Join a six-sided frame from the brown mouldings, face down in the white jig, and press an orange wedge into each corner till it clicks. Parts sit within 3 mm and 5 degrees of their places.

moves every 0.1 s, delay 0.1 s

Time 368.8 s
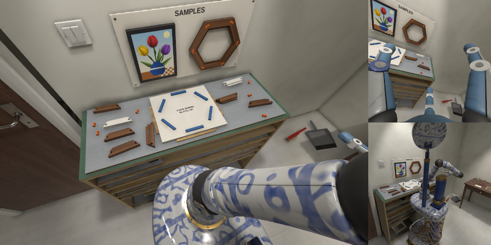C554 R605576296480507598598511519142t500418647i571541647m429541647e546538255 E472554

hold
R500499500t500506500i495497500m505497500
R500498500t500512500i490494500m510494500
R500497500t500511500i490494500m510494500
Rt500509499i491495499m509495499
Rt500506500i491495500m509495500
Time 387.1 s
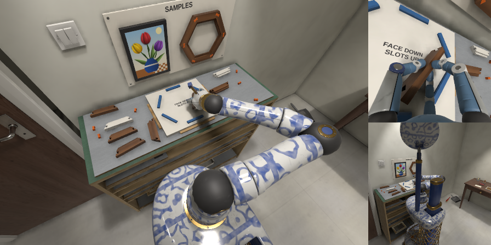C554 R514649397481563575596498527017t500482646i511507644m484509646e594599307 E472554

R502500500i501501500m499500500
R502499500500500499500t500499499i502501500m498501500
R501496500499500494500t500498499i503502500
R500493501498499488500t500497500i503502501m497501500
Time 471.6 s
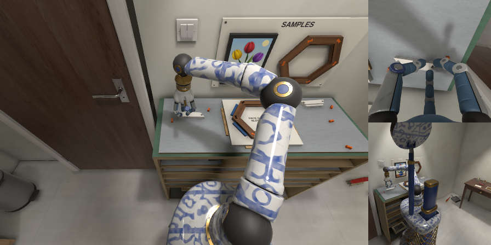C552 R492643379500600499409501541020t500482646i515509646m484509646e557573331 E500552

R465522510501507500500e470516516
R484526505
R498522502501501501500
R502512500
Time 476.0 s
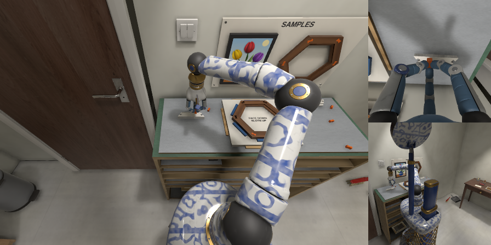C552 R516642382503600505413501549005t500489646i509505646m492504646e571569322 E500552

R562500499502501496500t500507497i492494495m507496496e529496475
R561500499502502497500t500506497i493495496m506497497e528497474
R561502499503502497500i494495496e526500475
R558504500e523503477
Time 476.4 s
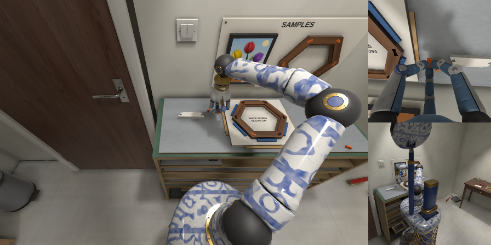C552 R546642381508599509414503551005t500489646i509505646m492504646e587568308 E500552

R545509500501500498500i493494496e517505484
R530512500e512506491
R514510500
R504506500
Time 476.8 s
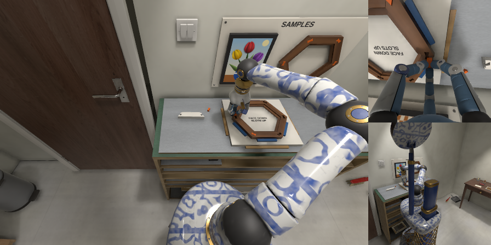C552 R563645381510599510414503551005t500489646i509505646m492505646e593570303 E500552

R500503500
hold
hold
hold
hold
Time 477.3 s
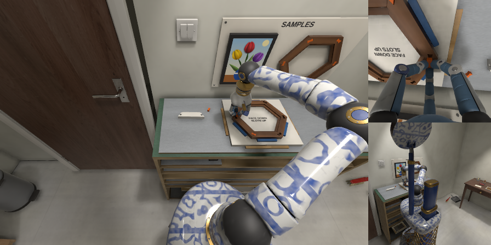C552 R564647381510599510414504551005t500489646i509505646m492505646e593570303 E500552

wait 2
R500503499498501500500
R500505499496501501500
R500505500
R500504500499500500500
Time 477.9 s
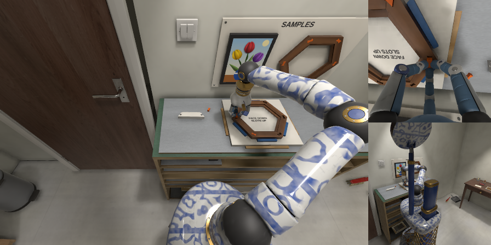C552 R564649381510599507414505552005t500489646i509505646m492505646e593571304 E500552

R500503499
hold
R500501500
R499501500
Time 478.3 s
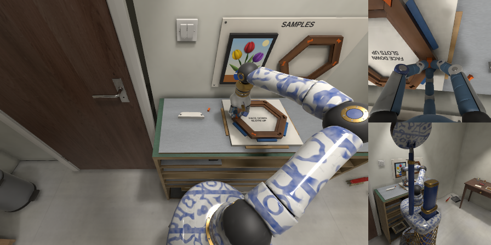C552 R564650380510599506415505552005t500489646i509505646m492505646e593572305 E500552

R499501499499500501500
R500500499498500503500
R501500501496500505500
R502501502494500506500i493494496m505496497
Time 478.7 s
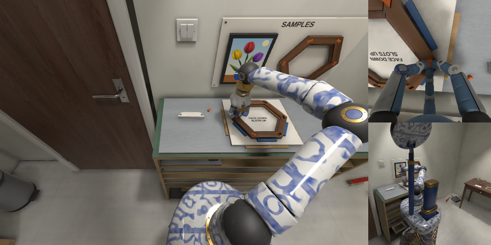C552 R564650380507600504414504552005t500489646i509505646m492505646e593573305 E500552

R502502502494500505500
R501502502495500504500
R501502501497500503500
Rt500508496i492494495m507496496
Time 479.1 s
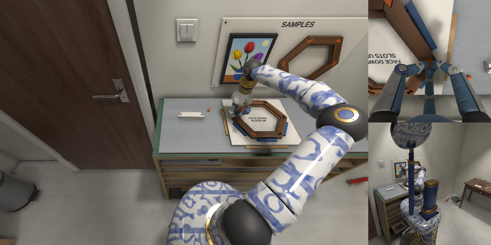C552 R564651381499600496414502551005t500489646i509505646m491504646e594577308 E500552

R500501500i491493495m508495496
Rt500509496i490493494m508495495
Rt500507497i493494496m506496497
Rt500502499i497498499m502499499
Rt500499500i501500500m499500500
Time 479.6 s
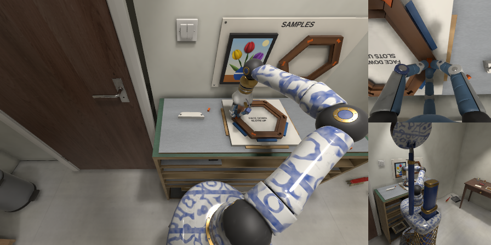C552 R564651381499600496414501551005t500489646i509505646m492504646e594577308 E500552

Rt500499500i501501500m499501500
Rt500498500i502501500m498501500
Rt500497500i502501500m498501500
Ri502501500m498501500
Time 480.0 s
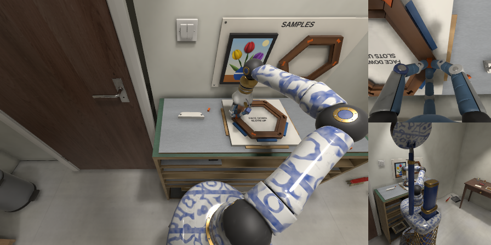C552 R564651381499600496414501551008t500487646i510506646m490505646e594577308 E500552

Ri502501500m497501500
Rt500498500i502501500m497502500
hold
Ri502501501m498501501
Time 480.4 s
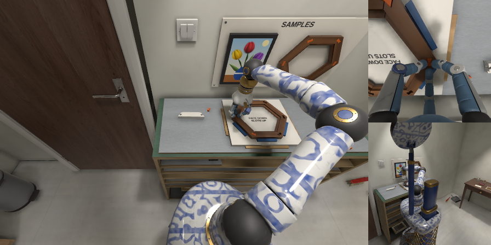C552 R564651381499600496414501551011t500486646i511506646m489506645e594577308 E500552

hold
Ri500501500m499501501
R500499500t500501500i498499499m501500500
R497488502t500501500i499499499
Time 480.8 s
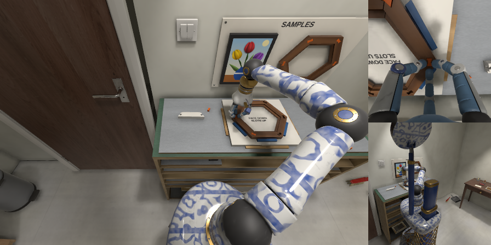C552 R564651381499600496414501551013t500484646i512507646m488506645e594577308 E500552

R491477506500502500500t500499500i502501500m498501500e492494505
R476478515501507499500t500498501i504502501m497502501e483495515
R461486525502512499500t500498501m497502501
R454494530502515499500
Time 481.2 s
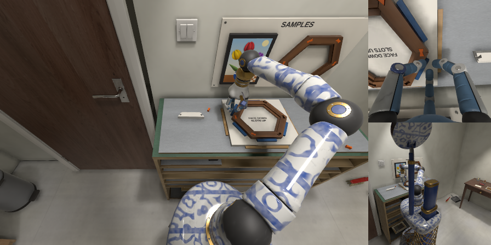C552 R554642387499600497420501560017t500483647i514508646m486508646e586575314 E500552

R453500530502516499500
R456510528502514500500e467510529
R462518524502511500500e473516526
R478524514502506500500
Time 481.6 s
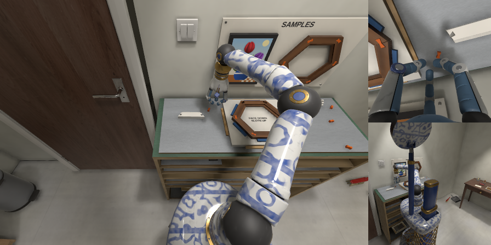C552 R538645398500600499432501574018t500483647i515508646m485508646e575577325 E500552

R493526505501502500500
R500517500
R500508500
hold
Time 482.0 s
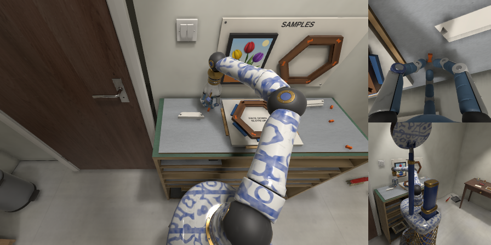C552 R534654401500600499435501576018t500483647i515508646m485508646e571582329 E500552

hold
hold
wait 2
R501504499500504500500
R501508499500507500500
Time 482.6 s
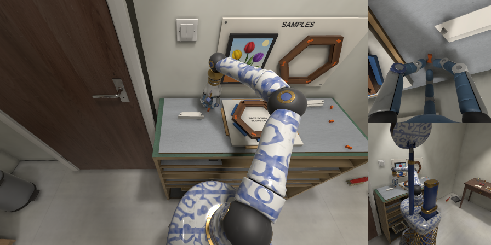C552 R534655401500600500437500577018t500483647i515508646m485508646e571582329 E500552

R500510500500506500500
R500510500
R500508500500501500500
R500505500
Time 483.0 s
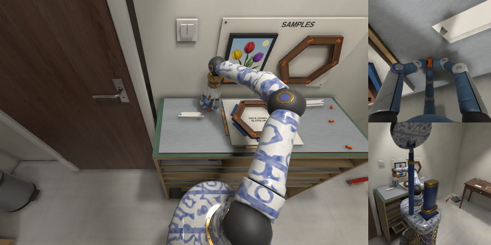C552 R534658401500600500441500581018t500483647i515508646m485508646e571583330 E500552

R500502500
hold
hold
Rt500505500i496498500m504498500
hold
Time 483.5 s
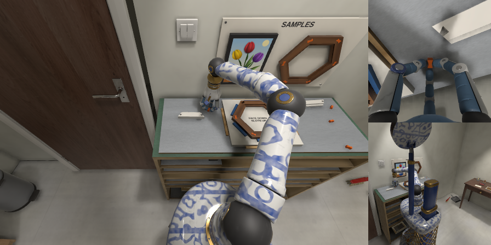C552 R534659401500600500441500581018t500483647i515508646m485508646e571583330 E500552

Rt500505500i496498500m504498500
Rt500505500i496498500m504498500
Rt500505500i496498500m504498500
Rt500500499i501500500m504497500
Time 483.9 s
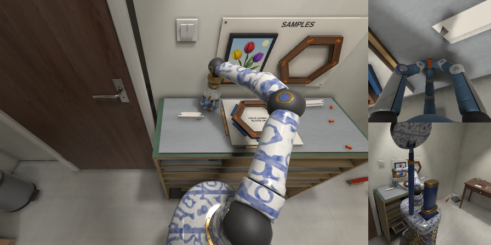C552 R534659401500600500441500581008t500489647i511507647m490506647e571583330 E500552

Rt500503498i496497498m503498498
Rt500507496i492495495m507496495
Rt500510495i487493492m510495493
Ri488493493
Rt500507497i491494495m507496496
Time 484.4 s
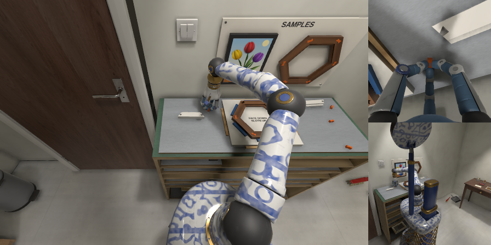C552 R534659401500600500441500581005t500490646i510506646m492505646e571583330 E500552

Rt500506498i493495496m505497497
hold
Rt500506497
hold
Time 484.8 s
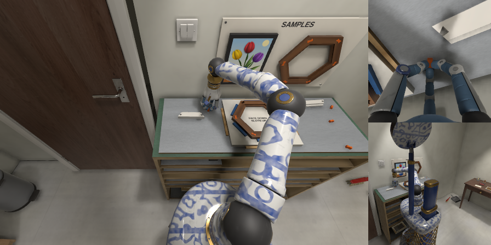C552 R534659401500600500441500581005t500490647i510506646m492505646e571583330 E500552

R500493500
R500480500e500494497
R505468500500502500500e500489495
R515462501500504499500e500486493
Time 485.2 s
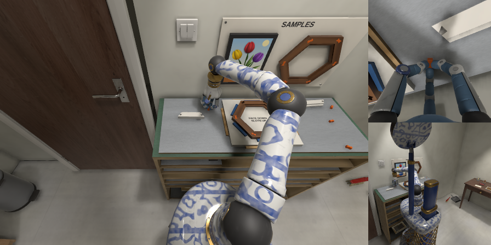C552 R534655401500600500441500581005t500490647i510506646m492505646e571582329 E500552

R528467503500509498500
R541480505499515497500t500507497i492493495m507496496
R549492506499520495500t500506497i493494496m506496497
R552498507500523494500e505503499
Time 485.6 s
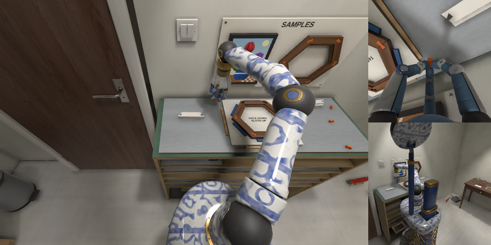C552 R546642402502600499453502588005t500490647i510506646m492505646e572577326 E500552

R552500507500524494500t500507496i492493495m507496496e505507501
R551502507501523494500t500508496i490493494m508495495e504507502
R546503506501519494500i489492494m509495495
R537505503501514495500i489492493
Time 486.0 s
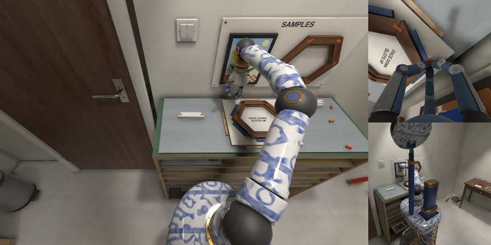C552 R568642405510599497486504599005t500490646i510506646m492505646e574579326 E500552

R525508502501508497500
R514509502501504498500t500507496i491493494m507496496
R507508503t500506497i493494495m505497497
R503506502
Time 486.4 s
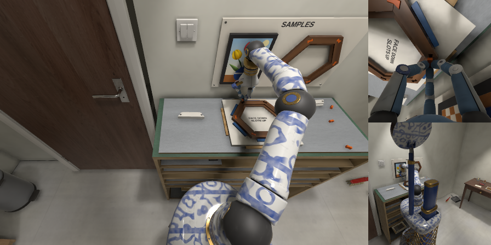C552 R580645406514599496501504600004t500490646i510506646m492505646e575582327 E500552

R501504500500500500500
hold
R499500500
hold
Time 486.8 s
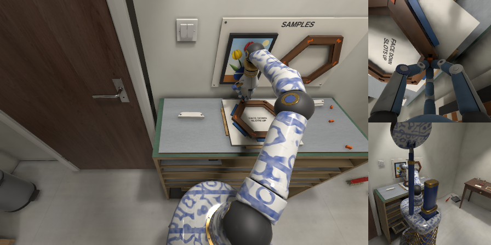C552 R581647406514599496502504600005t500490646i510506646m492505646e576583327 E500552

R500500500
hold
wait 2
R500503499
R499506498499500501500
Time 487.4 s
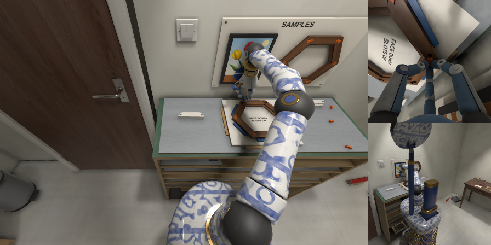C552 R581647406514599496502503600005t500490646i510506646m492505646e576583327 E500552

R500506499
R500504500
R500502500
R499501500
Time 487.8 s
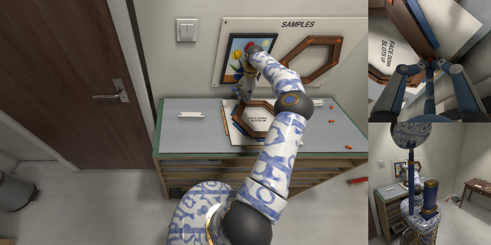C552 R581650406513599495501504600005t500490646i510506646m492505646e576584327 E500552

R499501501
R499501501
R499501501500500501500
R499501500501500503500
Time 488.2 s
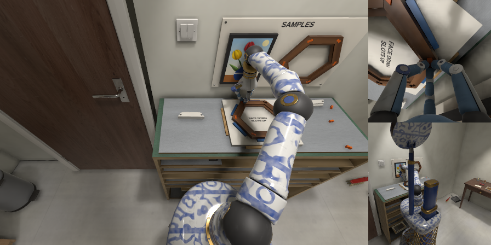C552 R581650406513599495502504600005t500490646i510506646m492505646e576584328 E500552

R501502500502500506500t501507497i491493495m506496497
R503501499502500508500t501506497i492494495m505497497
R503501499502500508500t501506497
R502501499502500507500t501506497
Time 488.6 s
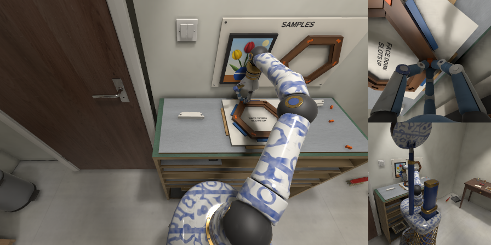C552 R581651406503600498501502600005t500490646i510506646m492505646e580585326 E500552

R501501500501500504500t501507497m505496497
Rt501507497i491493495m507496497
Rt501508496i490492494m508495496
Rt501508496m509495495
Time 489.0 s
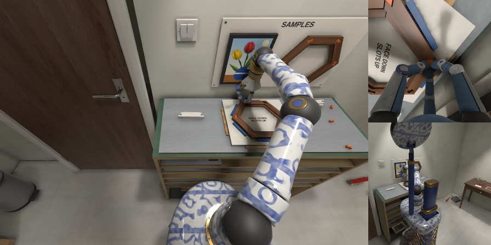C552 R581651406499600499501501600005t500490646i510506646m492505646e581586325 E500552

Rt501506497i492494495m506496496
Rt500502499i497498499m502499499
Rt500499500i501500500m499500500
Rt500498500i501501500m499501500
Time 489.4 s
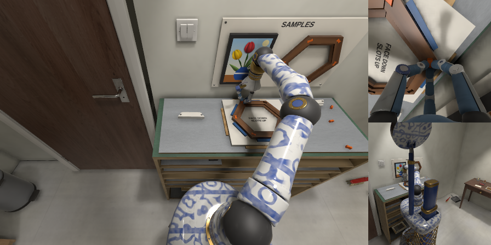C552 R581651406499600499501501600005t500490646i510506646m491505646e581586325 E500552

Rt500498500i502501500m498501500
Rt500497500i502501500m498501500
Rt500497500i503502500m497502500
Rt500497500
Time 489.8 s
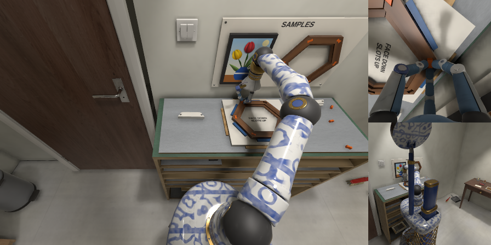C552 R581651406499600499501501600009t500488646i512507646m490506646e581586325 E500552

Rt500497500i503502500m497502500
Rt500497501
Ri502501501m498501501
Rt500498501i501500501m498501501
Rt500501500i499499500m501499500
R501499500t500505498i494496497m506496497
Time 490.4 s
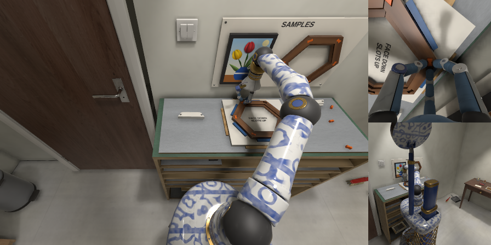C552 R581651406499600499501501600015t500485646i514509646m487508646e581586325 E500552

R501494500t500508497i490494495m510494495
R500487498t500498501i501500501m498501501
R499483490e507490490
R500483482
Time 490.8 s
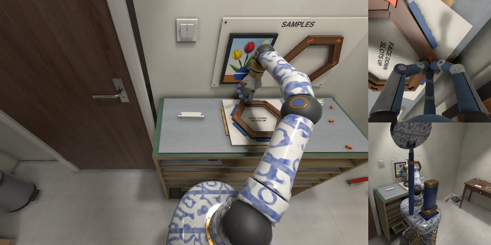C552 R581646404499600499501501600010t500487646i511506645m489506645e582583323 E500552

R500486478
R499491479
R500496487
hold
